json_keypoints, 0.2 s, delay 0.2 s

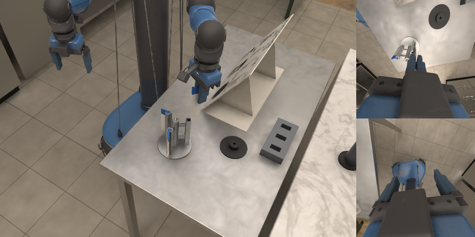R 426 -176 201, 0 0 -100, 0 -100 0, 94. L 543 264 233, 2 -3 -100, 78 63 0, 7. Base. Camera 1229 249 934, -64 -5 -76, -11 99 3
{"right": {"points": [426.0, -175.8, 321.4, 425.9, -118.8, 201.4, 425.9, -232.8, 201.4]}, "left": {"points": [540.2, 267.2, 353.2, 553.3, 272.0, 233.2, 532.4, 255.1, 233.3]}, "base": [0.0, 0.0, 0.000]}

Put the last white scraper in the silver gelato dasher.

{"right": {"points": [426.1, -175.4, 321.4, 426.0, -118.4, 201.4, 426.0, -232.4, 201.4]}, "left": {"points": [539.0, 261.7, 343.9, 549.5, 264.0, 224.0, 533.9, 251.5, 224.0]}, "base": [0.0, 0.1, 0.000]}
